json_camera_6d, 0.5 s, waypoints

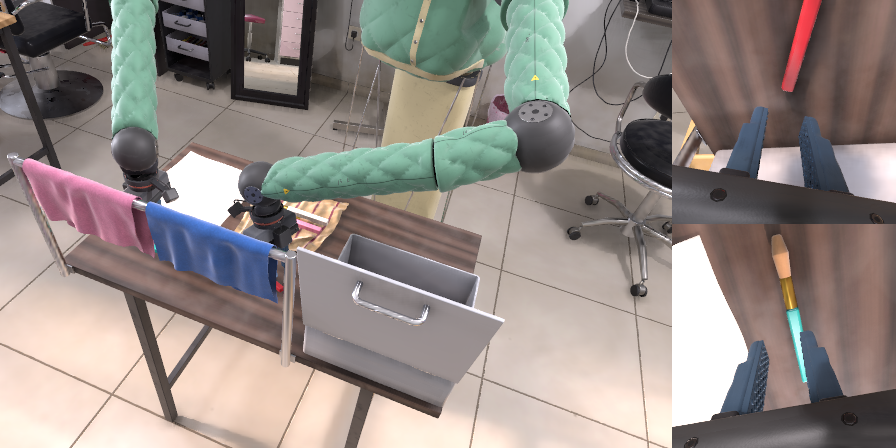R -419 -1 1116, -9 71 70, -35 63 -69, 28. L -124 94 1063, 10 82 56, 66 -48 58, 28. Camera 1653, 10 -72 -69
{"right": {"position": [-0.419, -0.001, 1.116], "rotation": [0.933, 0.305, -0.191, -0.348, 0.631, -0.693], "gripper": 0.028}, "left": {"position": [-0.124, 0.094, 1.063], "rotation": [-0.745, -0.308, 0.591, 0.659, -0.476, 0.582], "gripper": 0.028}}

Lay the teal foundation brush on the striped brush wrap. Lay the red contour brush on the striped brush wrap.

{"right": {"position": [-0.432, 0.031, 1.135], "rotation": [0.933, 0.307, -0.189, -0.348, 0.629, -0.695], "gripper": 0.028}, "left": {"position": [-0.126, 0.116, 1.083], "rotation": [-0.745, -0.309, 0.591, 0.659, -0.475, 0.583], "gripper": 0.028}}
